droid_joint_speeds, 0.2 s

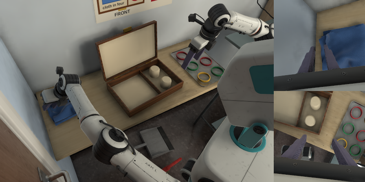R joints 127 56 -88 108 -69 107 60, 408 -264 1013, 21 -1 -98, -7 -100 0, 82. L joints 105 11 -124 34 -84 62 10, 776 283 874, 52 27 -81, -15 -90 -40, 30. Torso joints 198. Base. Camera 129 434 1652, 41 -48 -77, -75 -67 2

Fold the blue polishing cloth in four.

[0.00, 0.00, 0.00, 0.00, 0.00, 0.00, 0.00, 0.36, 0.19, 0.03, 0.05, 0.19, 0.02, 0.14, 0.09, 0.75, -0.001, 0.000, 0.000, 0.00]
